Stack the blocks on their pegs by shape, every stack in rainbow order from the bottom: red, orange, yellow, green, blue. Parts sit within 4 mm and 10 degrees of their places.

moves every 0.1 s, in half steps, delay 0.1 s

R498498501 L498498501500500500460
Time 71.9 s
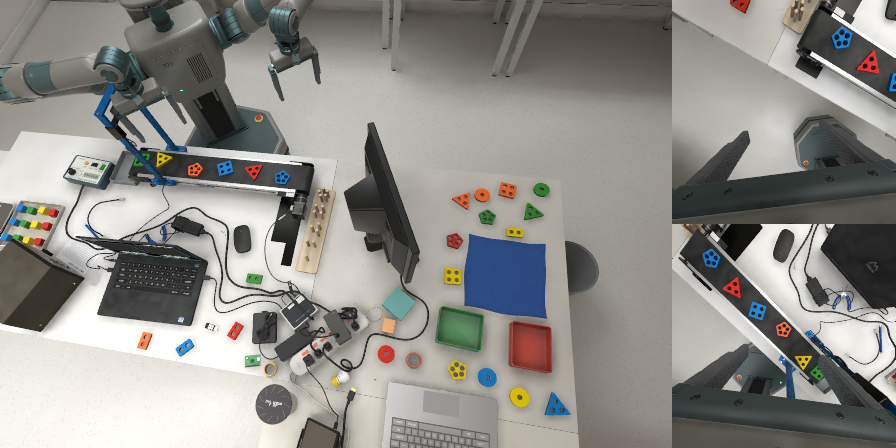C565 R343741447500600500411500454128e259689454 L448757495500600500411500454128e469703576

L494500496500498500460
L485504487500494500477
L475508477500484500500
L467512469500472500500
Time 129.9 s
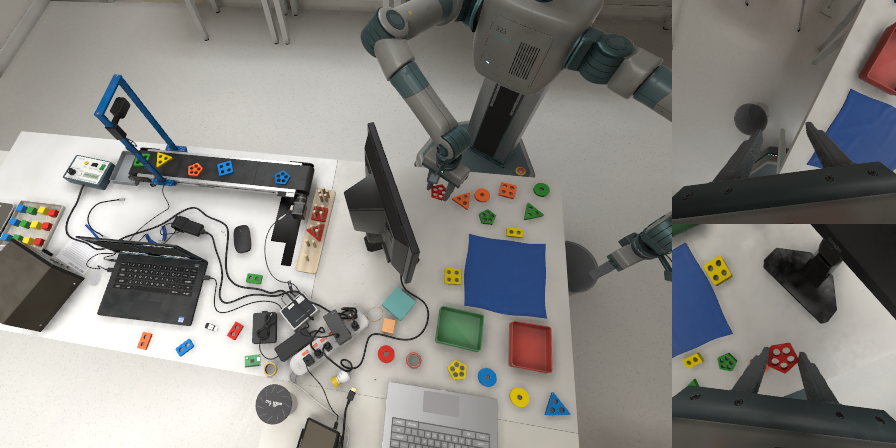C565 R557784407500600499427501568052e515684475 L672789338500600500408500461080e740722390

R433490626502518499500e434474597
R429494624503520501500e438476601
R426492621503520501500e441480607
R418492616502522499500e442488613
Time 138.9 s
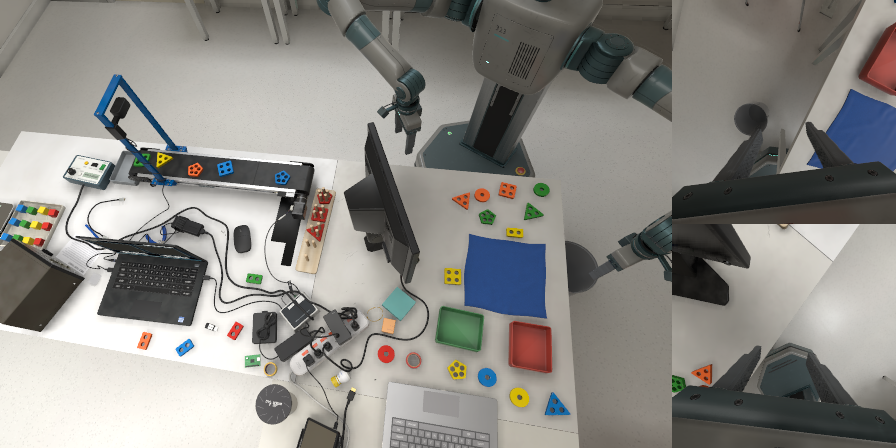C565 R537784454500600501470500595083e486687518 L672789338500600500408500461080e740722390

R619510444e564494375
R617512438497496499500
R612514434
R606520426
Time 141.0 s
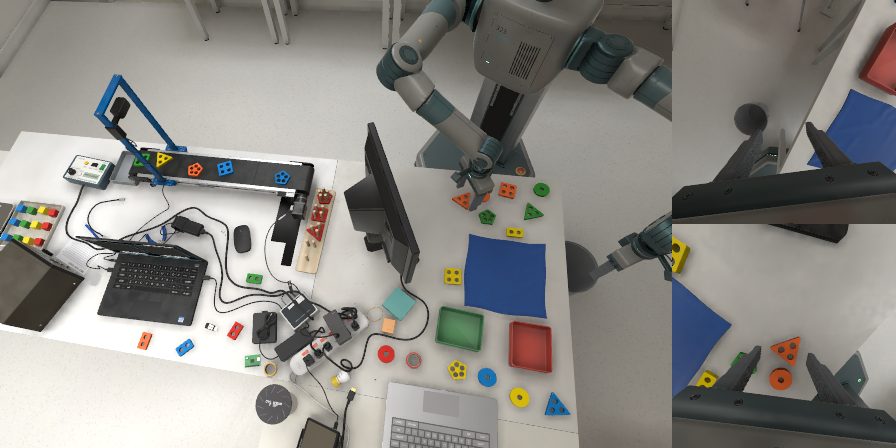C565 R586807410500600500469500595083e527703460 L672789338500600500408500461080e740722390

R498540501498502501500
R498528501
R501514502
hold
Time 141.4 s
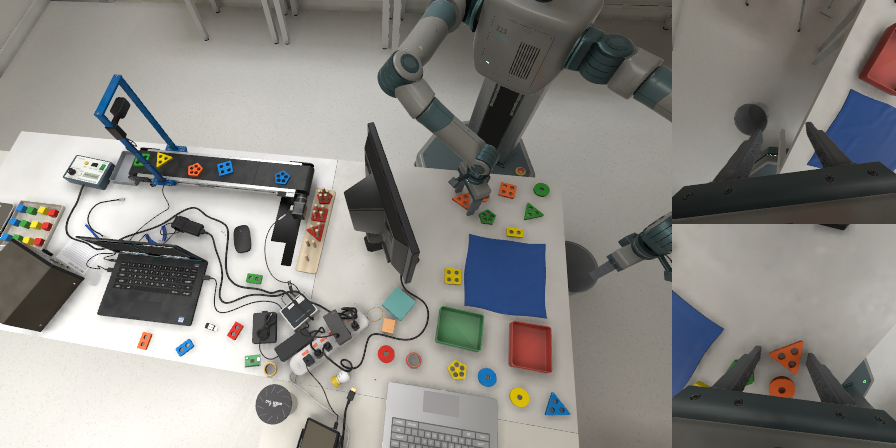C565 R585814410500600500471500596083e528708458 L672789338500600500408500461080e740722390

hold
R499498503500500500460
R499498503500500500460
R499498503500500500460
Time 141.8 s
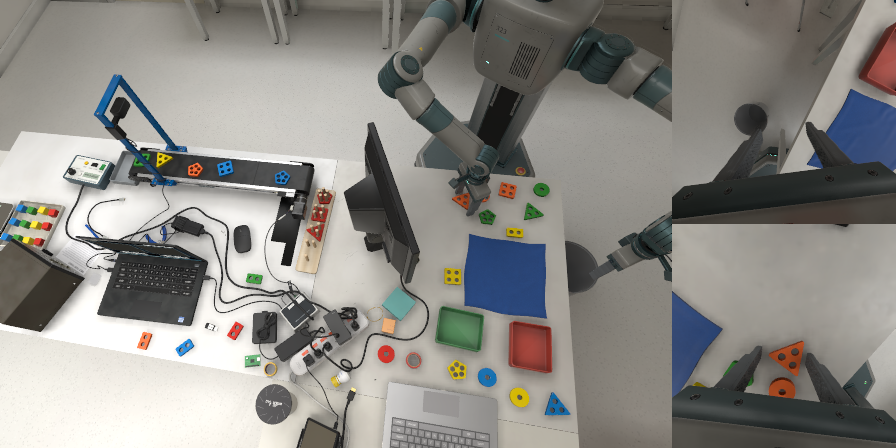C565 R586815410500600500471500596065e528708458 L672789338500600500408500461080e740722390

R499498503500500500490
R499498503500500500490
R501498502500500500490
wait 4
R499478503
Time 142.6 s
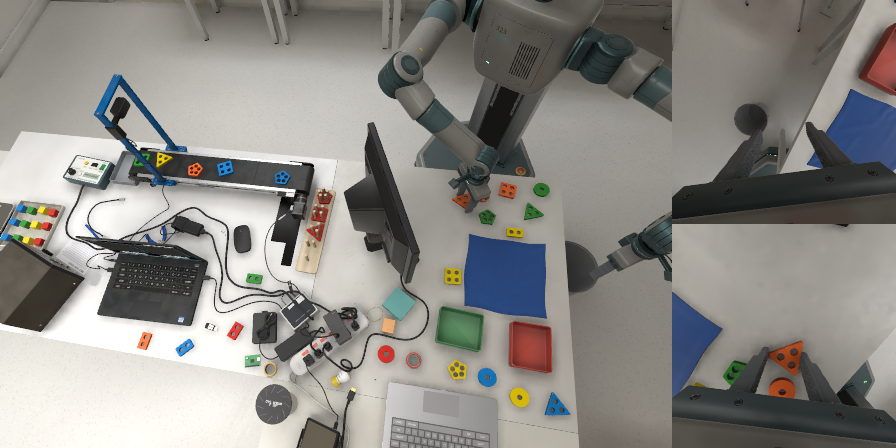C565 R586815409500600500471500596057e528708458 L672789338500600500408500461080e740722390

R498456505
R493422508
R486398516
R467386527e467424543
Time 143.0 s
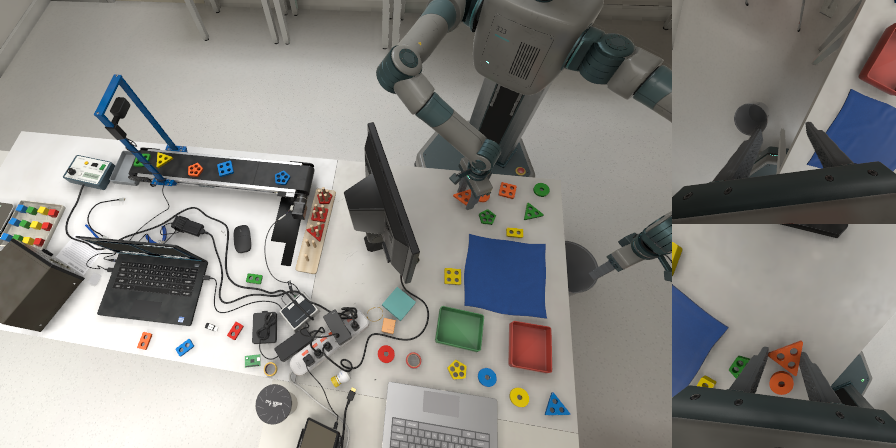C565 R585807410500600500471500596057e527704459 L672789338500600500408500461080e740722390

R448390543
R425416561
R408442576
R396464584e416472592
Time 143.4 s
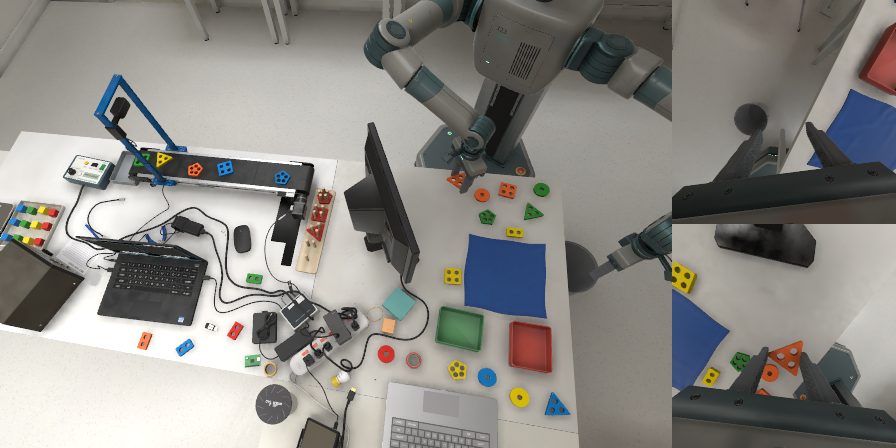C565 R575789417500600499471501596057e518691469 L672789338500600500408500461080e740722390

R391474587501500502500e419478598
R392480588e421482603
R392482588e424490608
R392480588e428494613
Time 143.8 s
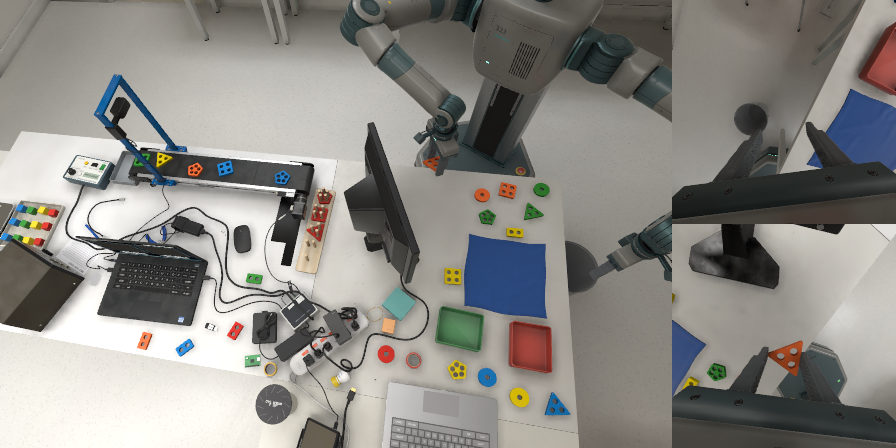C565 R556785432500600499471501596057e503686487 L672789338500600500408500461080e740722390

R392480588e434498619
R392480588501498502500e440500623
R392480588e448504626
R392480588e453508627
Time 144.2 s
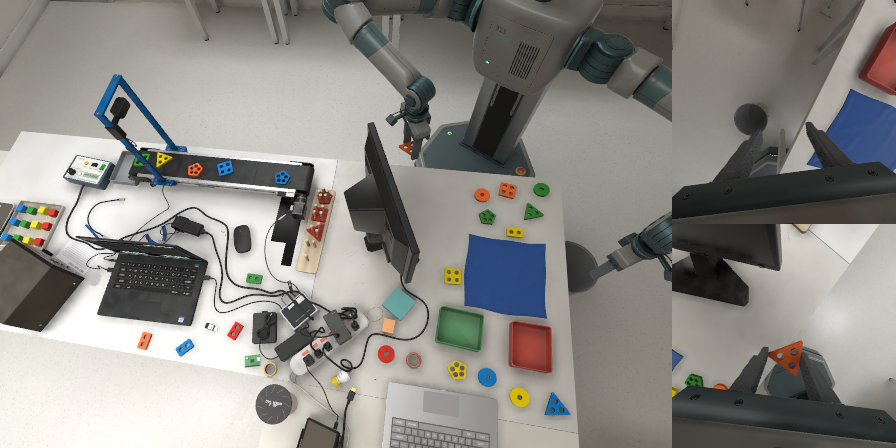C565 R537782447499600499470501595057e490685508 L672789338500600500408500461080e740722390

R394480588e460512628
R391480587e468514629
R394482588e476518628
R395480585e483522624
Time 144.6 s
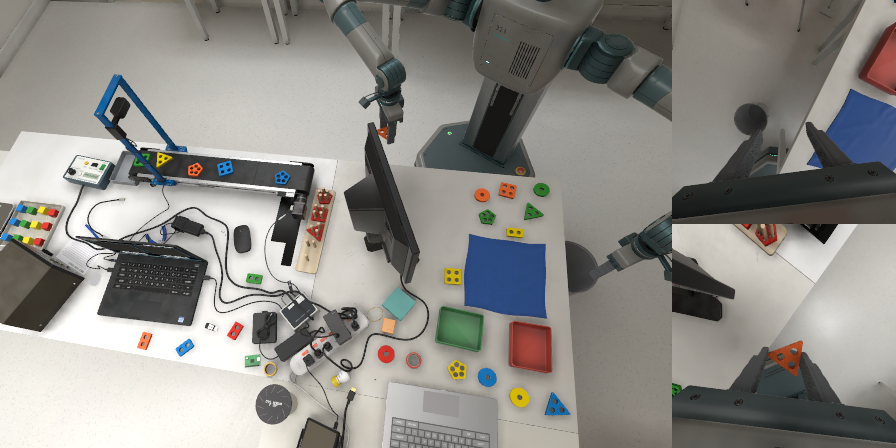C565 R518778461499600499470501595057e482687532 L672789338500600500408500461080e740722390

R402482581e489524614
R414484571e495522594
R431486558
R449490541
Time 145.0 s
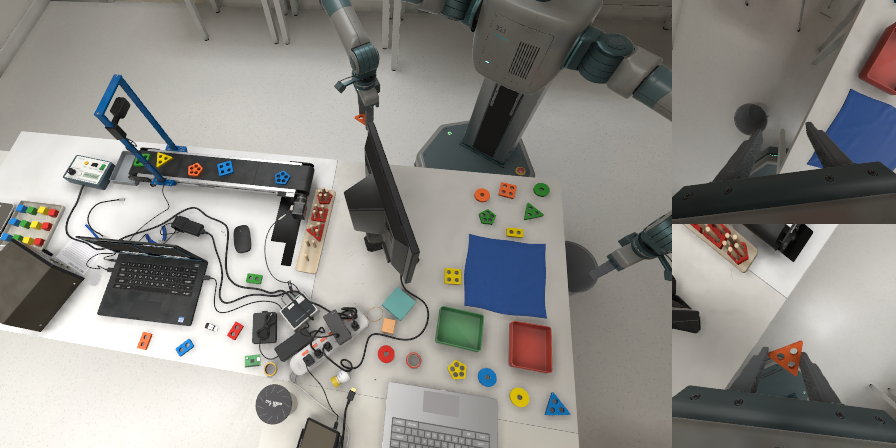C565 R502775475500600499469501595057e479691554 L672789338500600500408500461080e740722390

R467492527
R483496515
hold
hold
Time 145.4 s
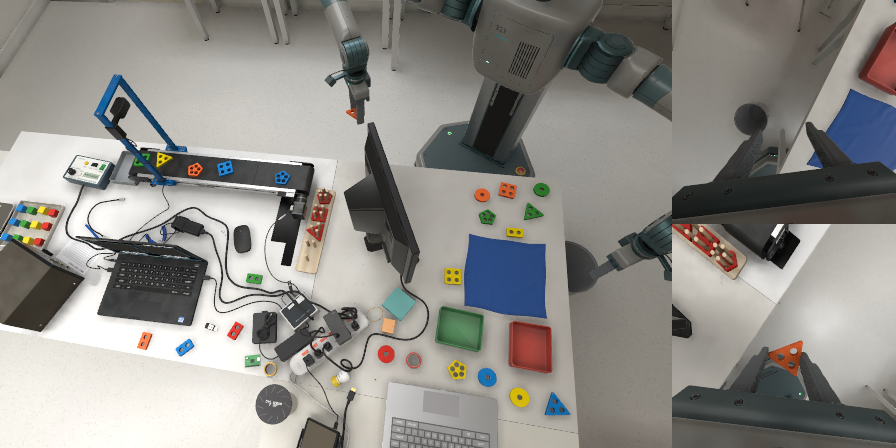C565 R496774479499600499470500595057e479694562 L672789338500600500408500461080e740722390

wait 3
R501500502
hold
hold
B503497499
B512488498
R498500501 B523477496
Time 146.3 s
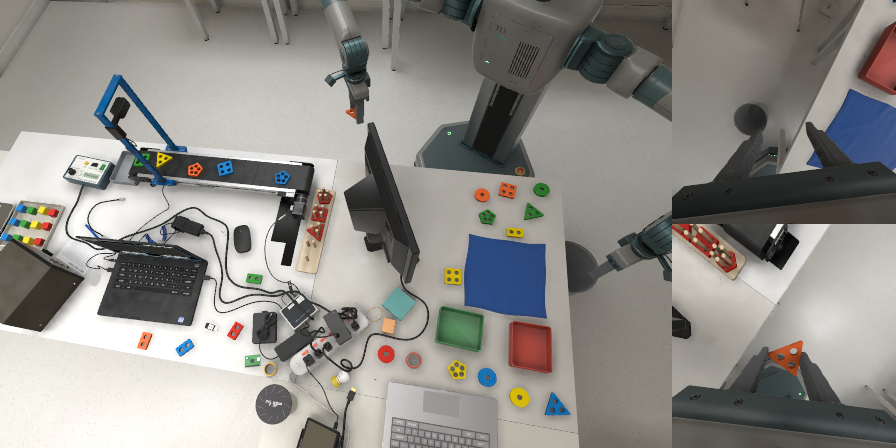C565 R495774479498600499470500595057e479694562 L671789338499600500408499461080e740722389

B531470495
B531470495
B524476496
B512488497
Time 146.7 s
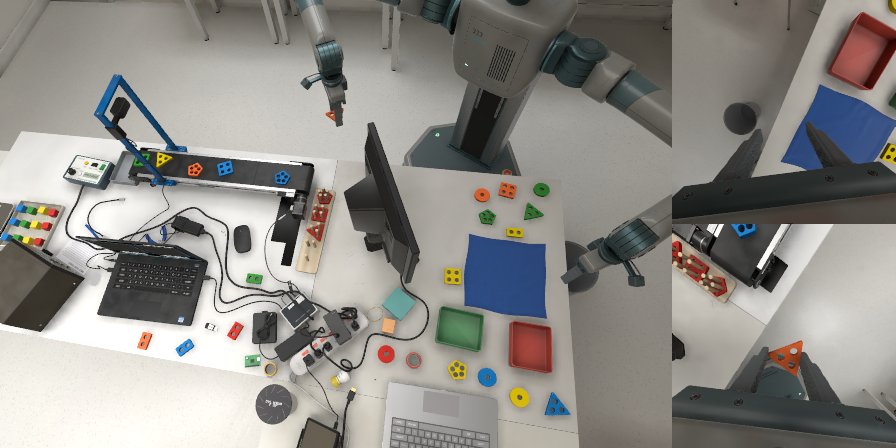C565 R475776479500600499471500596057e463694562 L649789335501600500407501462080e722722386

B507497499
B511501500
R503498496501498502500 B522500501
B533499500
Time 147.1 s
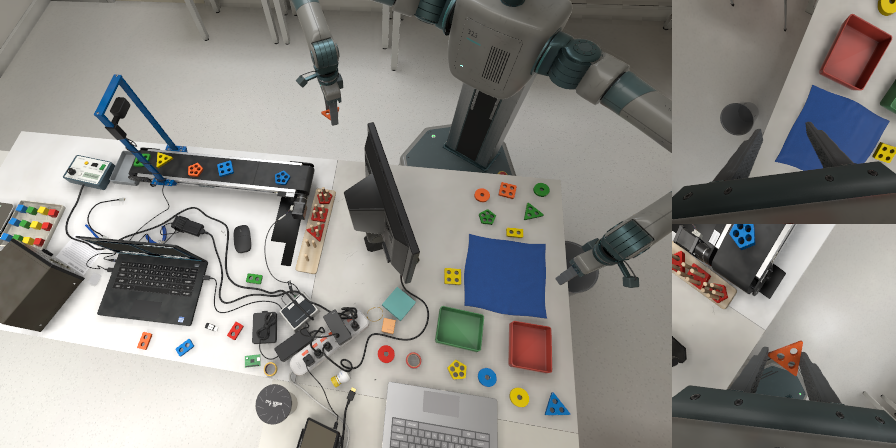C565 R473773477498600499471501596057e458693561 L647788333499600499407499462080e716722384

B543497500
B550497500
B554497501
B556497501
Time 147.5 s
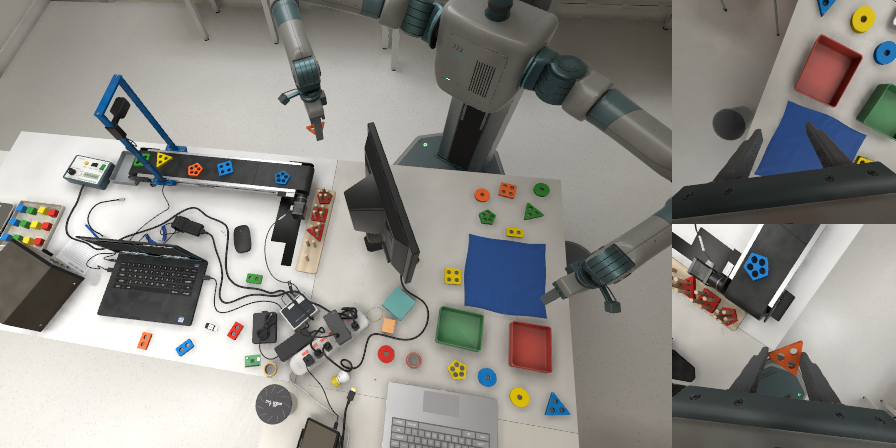C565 R459775462499600499471500596057e446693547 L633789319500600500407500462080e704722371

B557497501
B557497500
B554497500
B548497500
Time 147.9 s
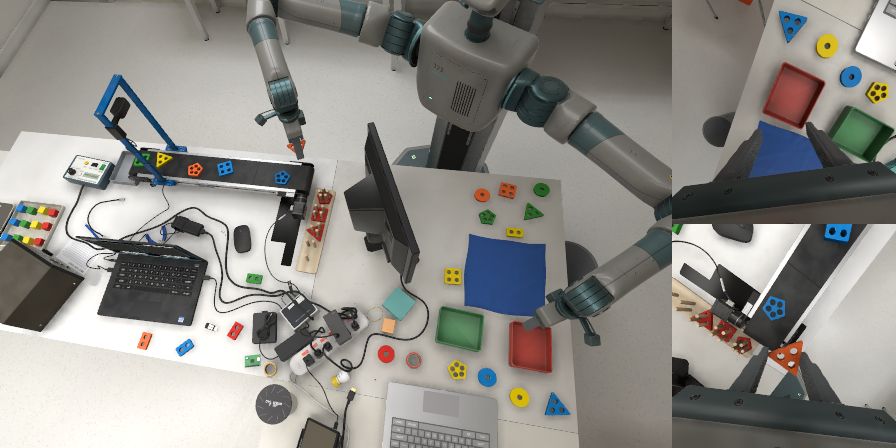C565 R443775444498600500470500596057e430693529 L617789300500600500407500462080e688722353

B541498500
B532498500
B523499501
B512500501
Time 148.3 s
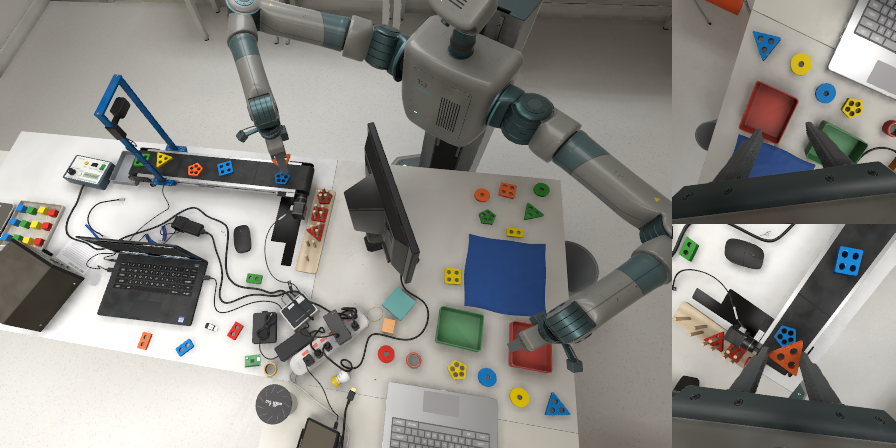C565 R432775432499600500470500596057e417693516 L606789288500600500407500462080e676722340

R502498504
hold
hold
hold
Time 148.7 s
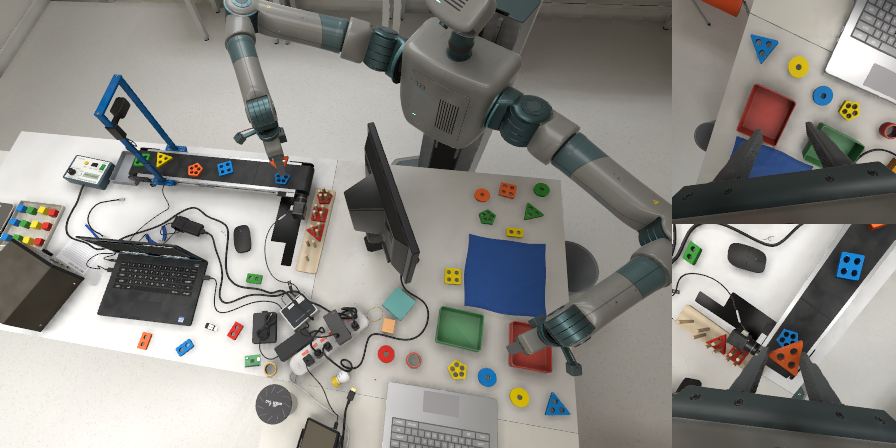C565 R431774431498600499470500595057e415693513 L605789288500600500407500462080e674722338

hold
R510498484
R524492466
R540486436500496500500
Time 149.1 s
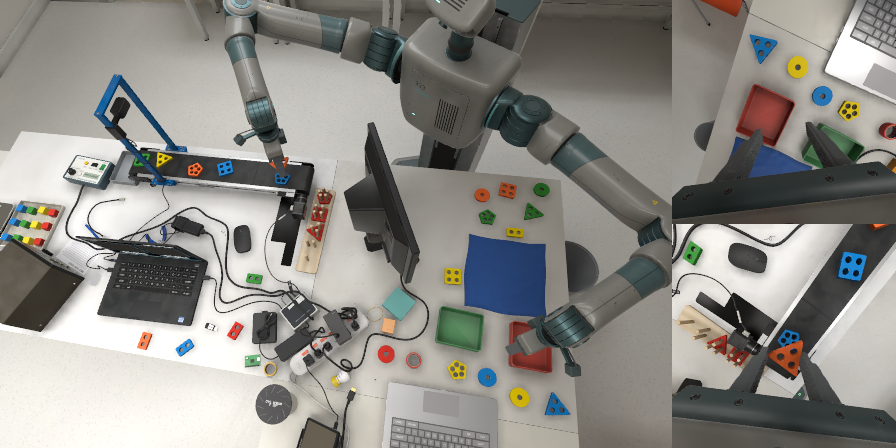C565 R431775429499600499470500595057e415693512 L605789287500600500407500462080e674722338

R553484412500492500500e505468395
R564482393498490501500e512464374
R568484384497490499500e519468366 L501498502
R569488382497492499500e524476363
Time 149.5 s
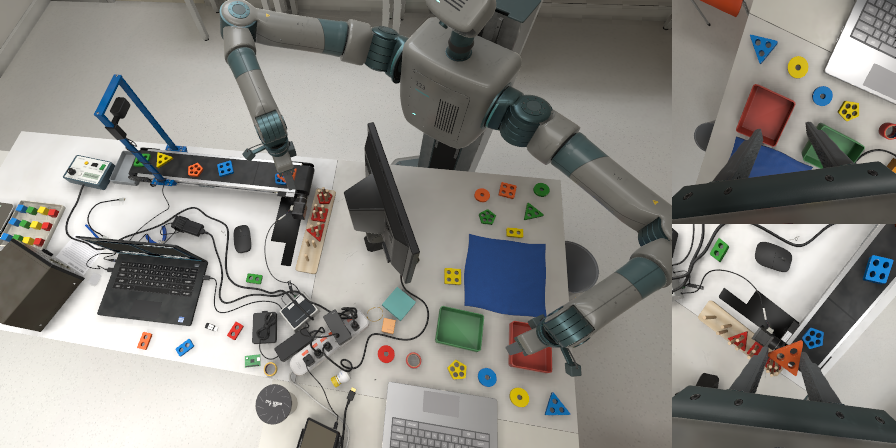C565 R441772413498600500466499594057e416688496 L605789287500600500407500462080e674722338

R567494383497494499500e530484365
R565504386497498499500e534492370
R560514395497502499500
R547536419497506499500
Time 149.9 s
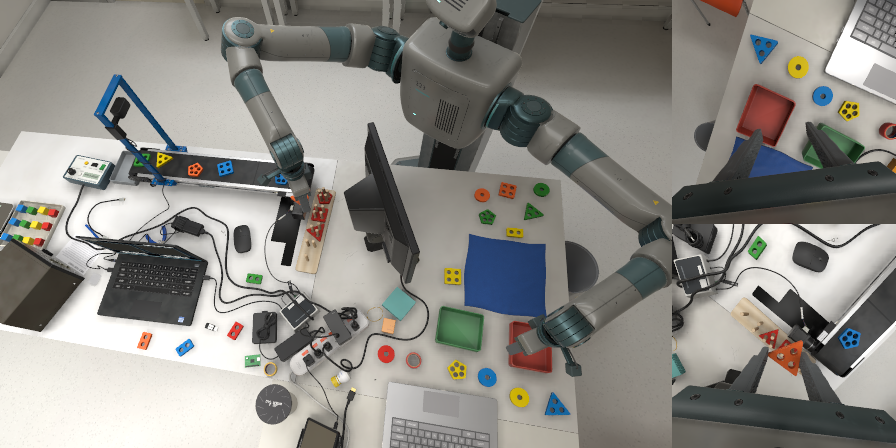C565 R453772393499600500463500593057e422684472 L605789287500600500407500462080e674722338

R534560446497506499500
R516586474497508499500
R505600496e497552466
R496598506498506501500
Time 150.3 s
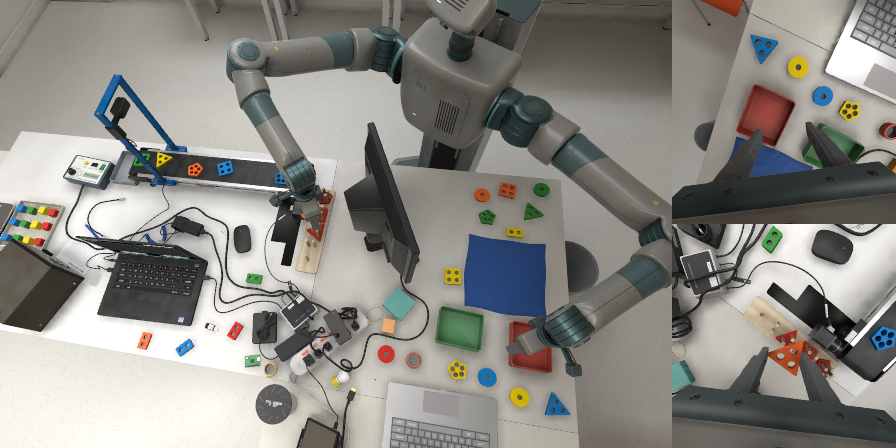C565 R458783383499600499467500595057e425689458 L605789287500600500407500462080e674722338

R496582511
R497560508
R501540506
R499520503
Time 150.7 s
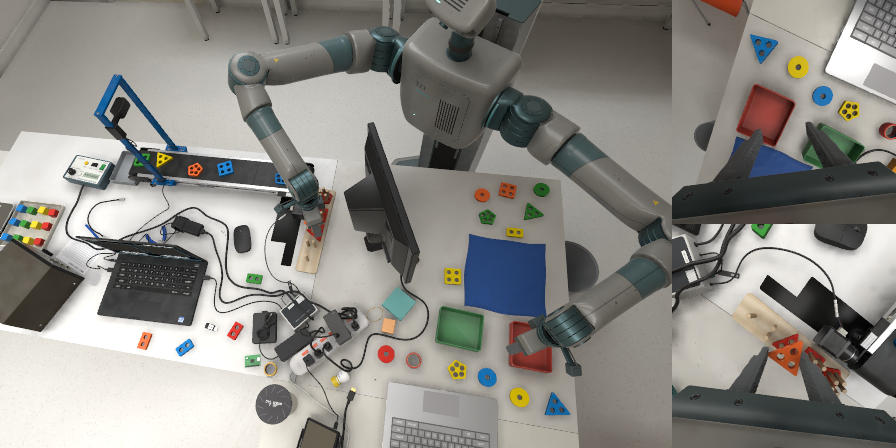C565 R458797384499600499469501595057e424696455 L605789287500600500407500462080e674722338

hold
R499500503
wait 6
R499498503
R496500502502500499500
R496504502
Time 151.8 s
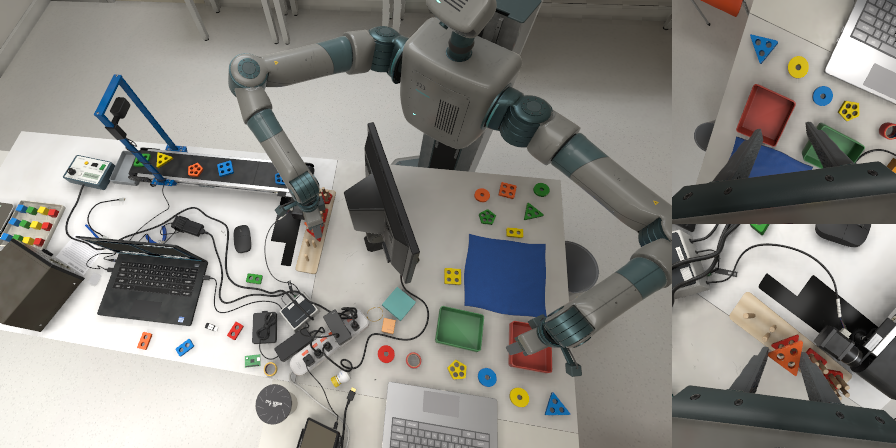C565 R458799384499600499469501595057e423698455 L605789287500600500407500462080e674722338

R498508501
R499512503
R499512503
R500514504
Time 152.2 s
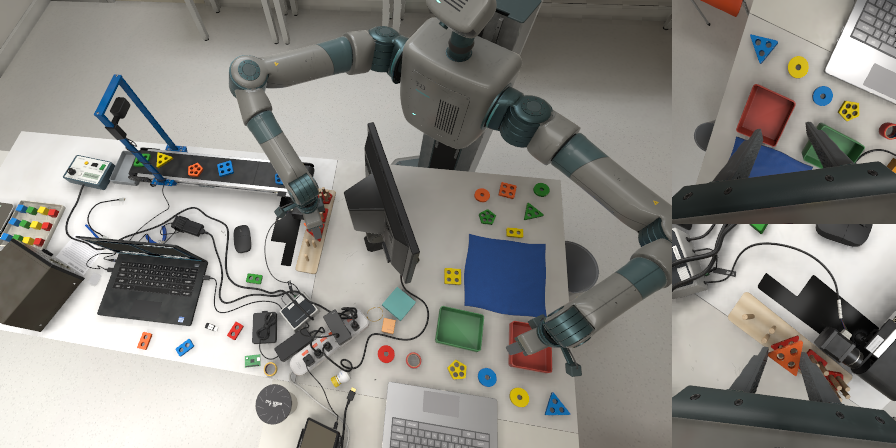C565 R457800384499600500469500595057e424699454 L605789287500600500407500462080e674722338

R501512502
R501514502
R501512502
R499512503
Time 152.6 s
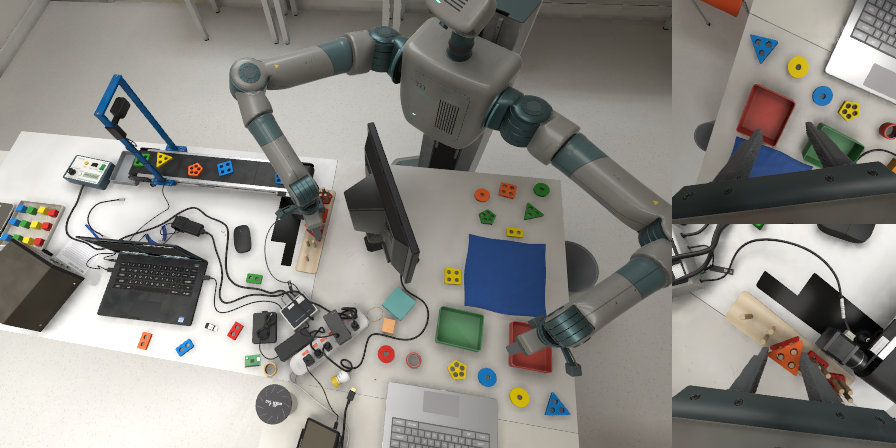C565 R457803384499600500469500595057e423701454 L605789287500600500407500462080e674722338

R499512503
R499512503
R501512502
R501512502
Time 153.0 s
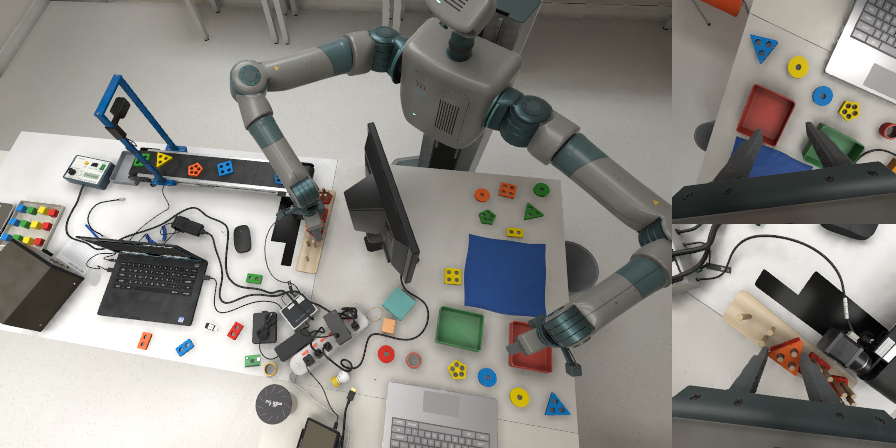C565 R457805384499600500469500595057e423702453 L605789287500600500407500462080e674722338

R501514502
R499514503
R499512503
R499512503e503504492
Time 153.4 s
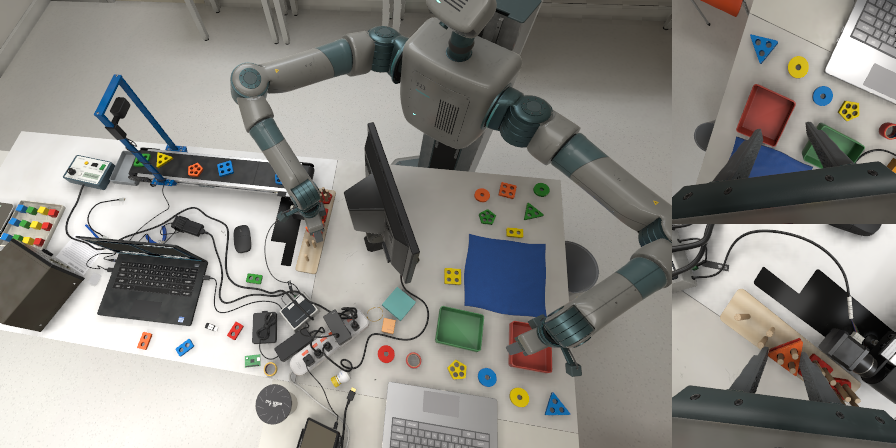C565 R457808384499600500469500595057e423704453 L605789287500600500407500462080e674722338

R501512502
R501510502500500500510
R501506502500500500508
hold
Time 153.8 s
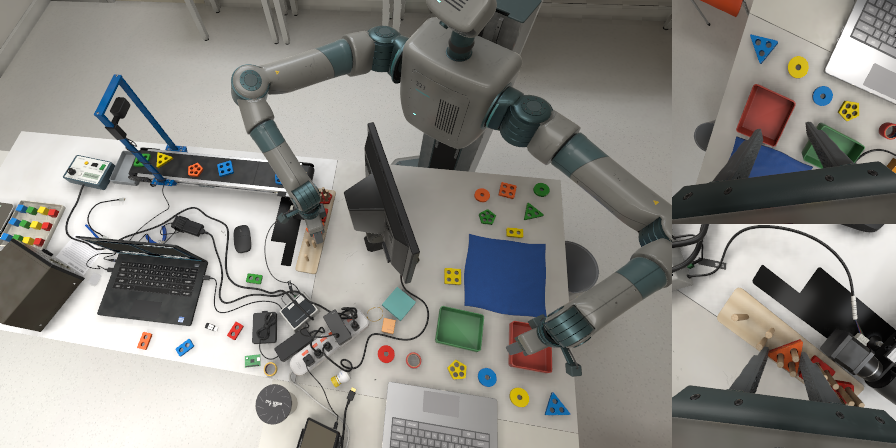C565 R457810384499600500469500595067e423705452 L605789287500600500407500462080e674722338

hold
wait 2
R500478504
R500456504
R500420504
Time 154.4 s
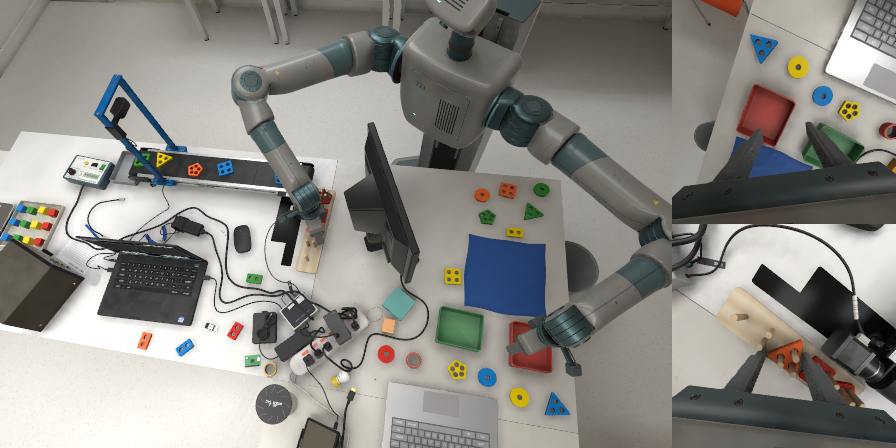C565 R457810384499600500469500595065e423705452 L605789287500600500407500462080e674722338

R500396504500502500500
R495382509500512500500e505434529
R490384516500522500515e506432535
R477406525500528500500
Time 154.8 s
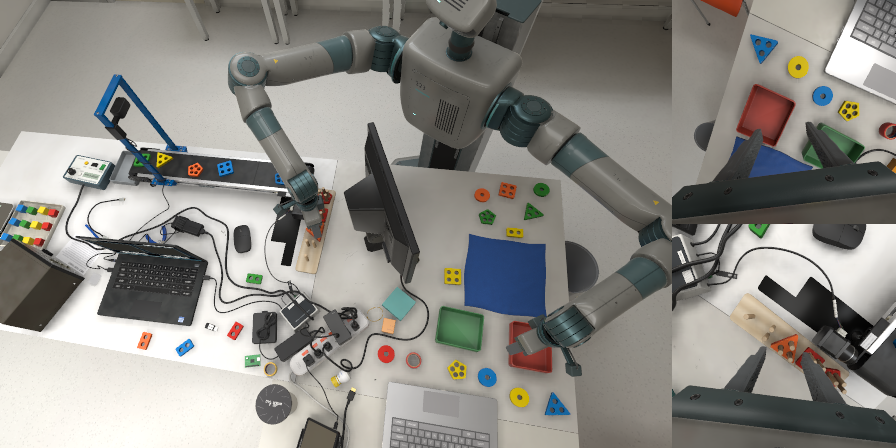C565 R457794384499600500471500596065e424696456 L605789287500600500407500462080e674722338

R459434535500530500500
R433468550500534500500
R413494563500538500500
R399508572500542500500e472512583
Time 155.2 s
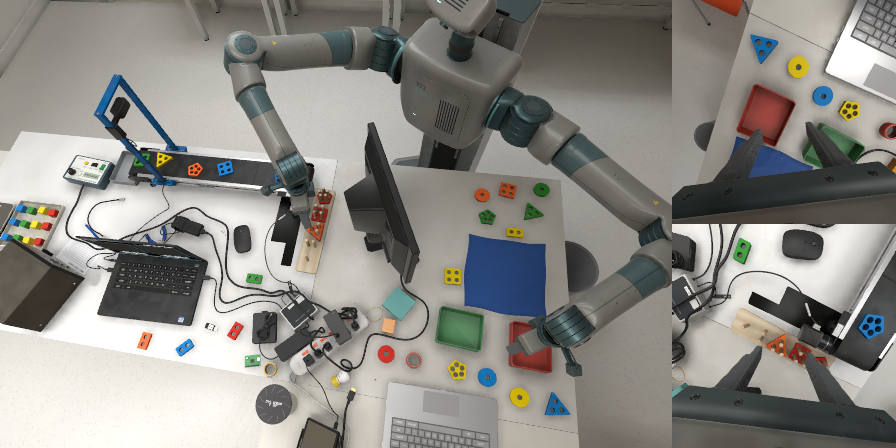C565 R451781390499600499489500599080e422688466 L605789287500600500407500462080e674722338

R396514573500546500500e474516584
R397516572500546500500e479516579
R401520571502548499500e482520573
R404520567500546500500
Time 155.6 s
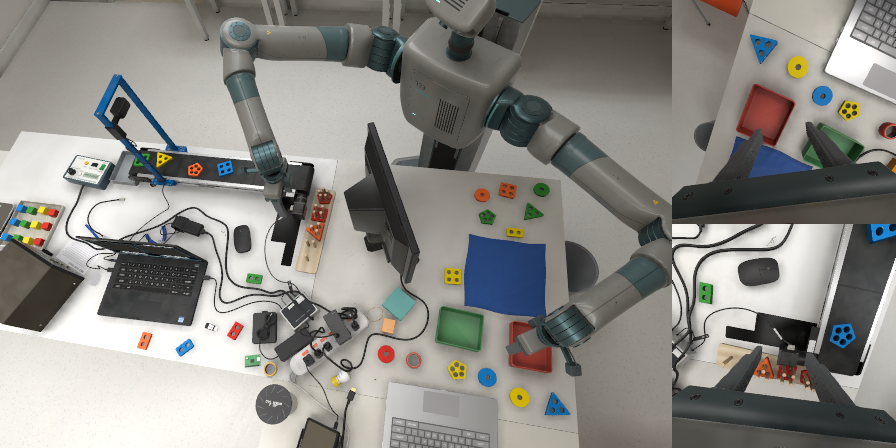C565 R433783401499600500516501599080e417691481 L605789287500600500407500462080e674722338

R405520566500548500500e483536566
R405516564501546502500e483544566
R406516564501546502500
R407516561500546500500
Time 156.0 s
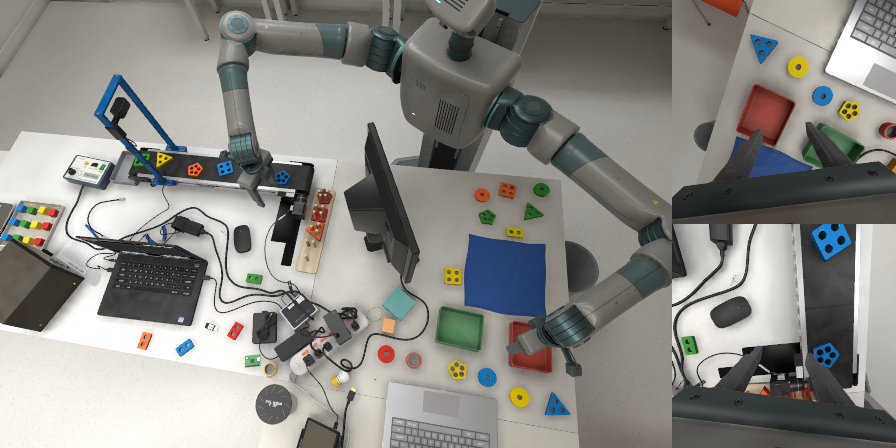C565 R416787413500600500543500590080e414696495 L605789287500600500407500462080e674722338

R406514559500548500500
R406512557500548500500
R405510555501548502500e498514528
R402508555501546502500e499510521
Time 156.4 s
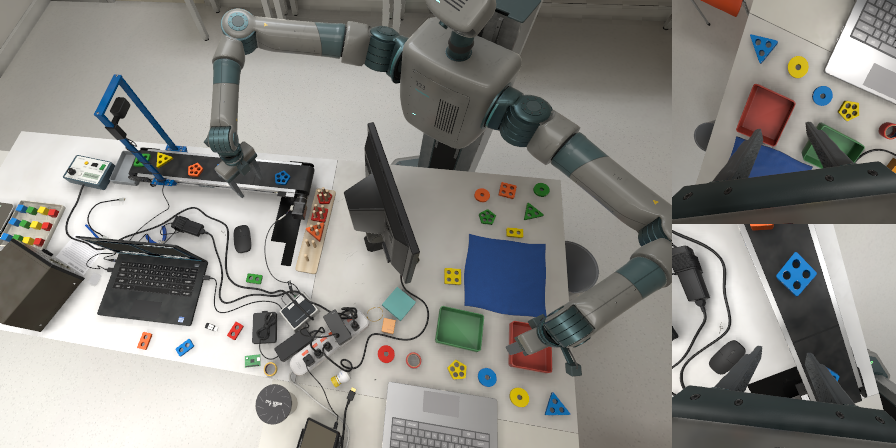C565 R399789422500600500567500574080e413701504 L605789287500600500407500462080e674722338

R400506551501546502500e497522517
R396502551498546501500e495530513
R393502550498548501500e495528503
R386498549498548501500e496520491
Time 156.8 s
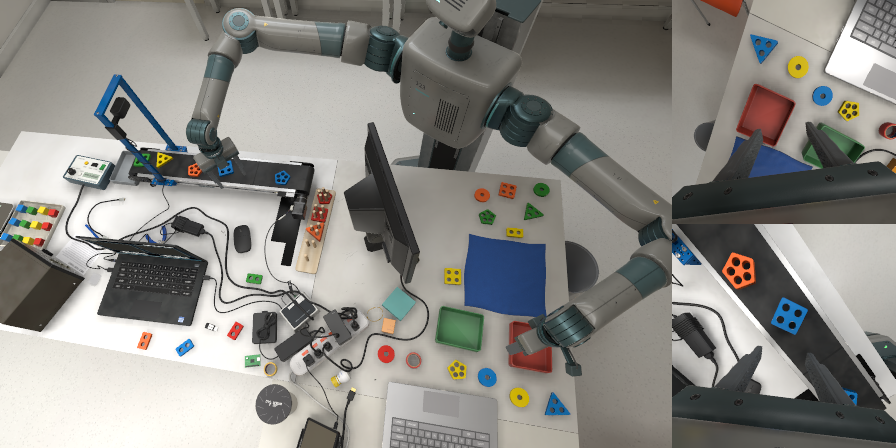C565 R382791431501600501585499552080e412705508 L605789287500600500407500462080e674722338

R383494548501546502500
R386492545501542502500
R394492538501534502500
R412494534499522503500
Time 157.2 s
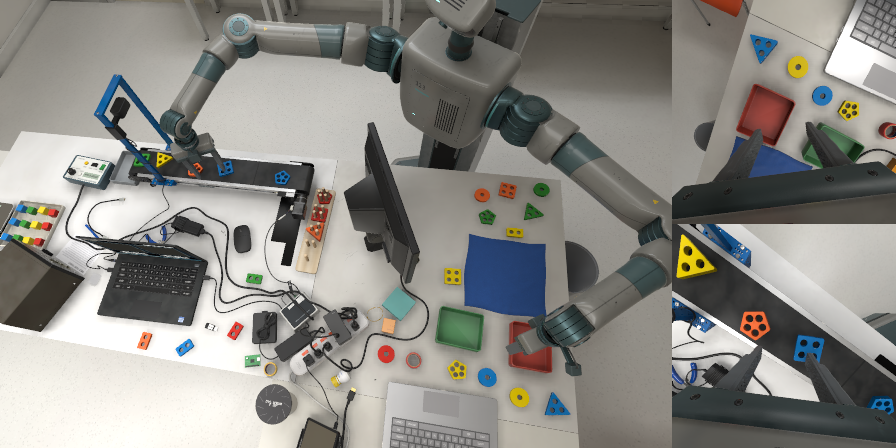C565 R361790439501600500597499526080e411708506 L605789287500600500407500462080e674722338

R431496527
R453498518
R473502513
R487502506501500502500
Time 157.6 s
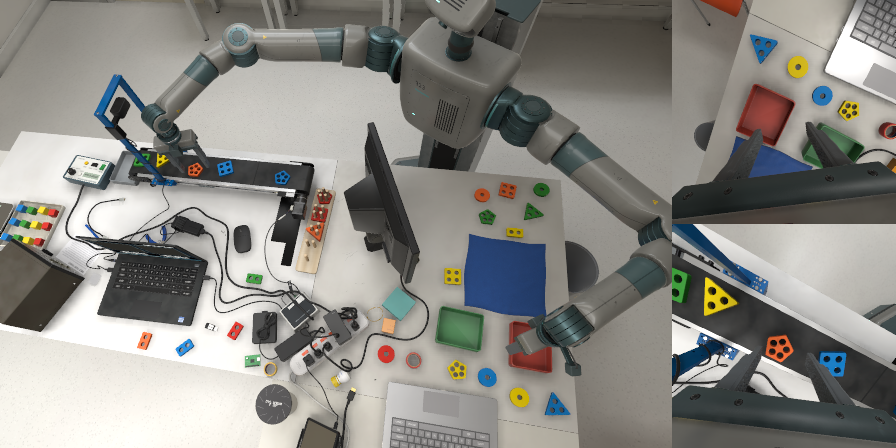C565 R348790444501600499599499517080e411711500 L605789287500600500407500462080e674722338

hold
hold
hold
hold
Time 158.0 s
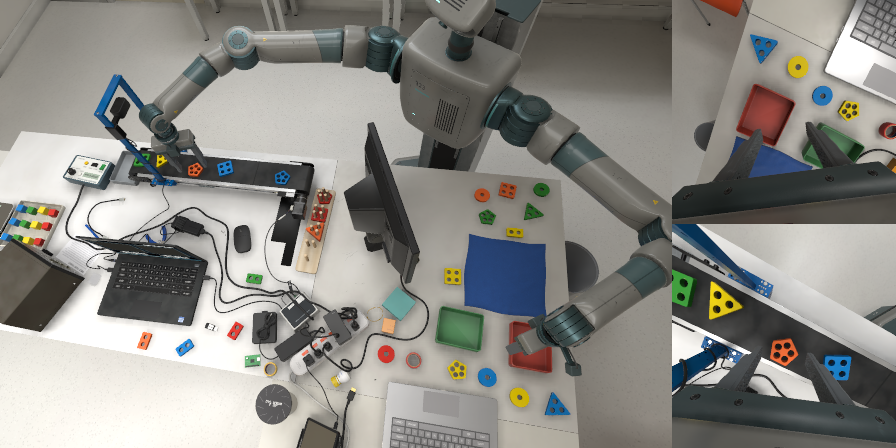C565 R346791445500600500599500517080e411712499 L605789287500600500407500462080e674722338

hold
R502514504500504500500
R502528504500508500500
R502534504
R501528502
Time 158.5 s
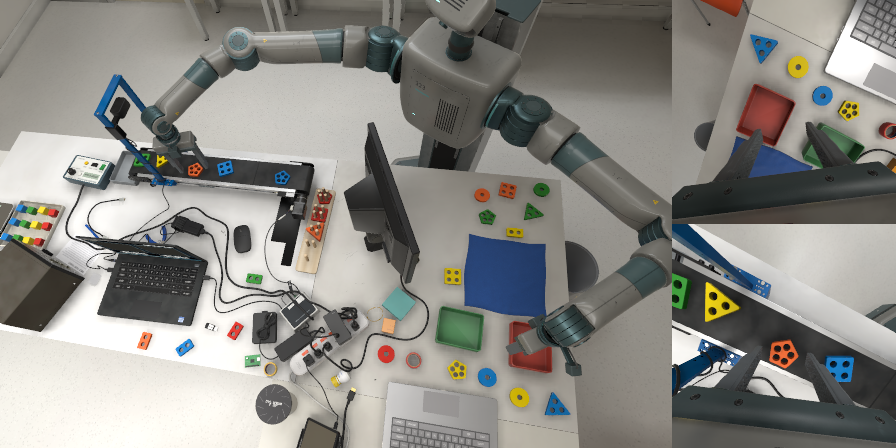C565 R346794445500600500599500514080e411713499 L605789287500600500407500462080e674722338

R501516502
hold
hold
R503498501500500500460
